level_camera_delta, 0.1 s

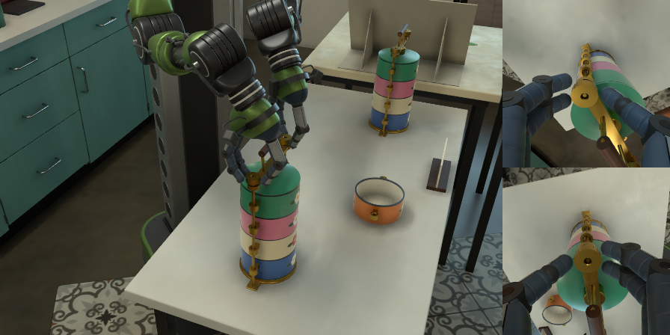R 4 557 822, -1 100 0, -88 -1 47, 29, tips 0 -23 145, 12 23 147, -12 23 147. L 70 557 962, 0 100 0, 53 0 -85, 29, tips 0 24 145, 12 -23 146, -12 -23 146. Base. Camera 842, 0 55 84, 100 0 0

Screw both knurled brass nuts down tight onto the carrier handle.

R499500499501448499501t500499501i500499500m500500500 L500501500500448500502t500501500i500499500m500499500 B500500500
